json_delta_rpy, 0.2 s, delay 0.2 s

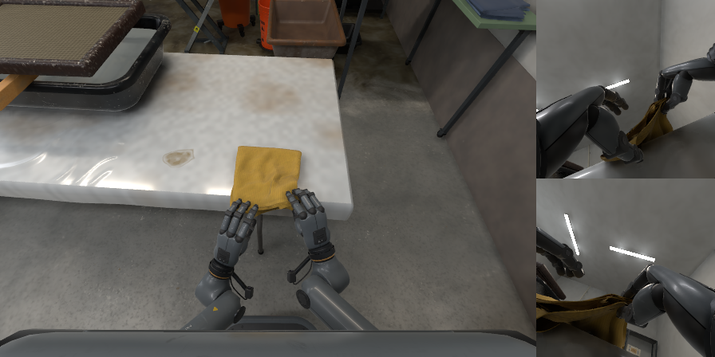R 444 -62 781, 92 39 -9, 10 0 100, 3, tips 17 33 124, 24 52 125, 6 52 126, -13 48 121. L 409 44 739, 89 -45 1, 0 -2 -100, 76, tips 16 0 124, 28 -93 125, 6 -93 125, -17 -93 121. Base. Head 0 55. Camera 122 0 1325, 57 0 -82, 0 -100 0

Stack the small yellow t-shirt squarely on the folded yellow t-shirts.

{"right": {"grip": 0.00}, "left": {"position": {"x": 1.8, "y": 6.1, "z": -1.1}, "rotation": {"roll": 0.0, "pitch": 0.0, "yaw": 0.8}}}
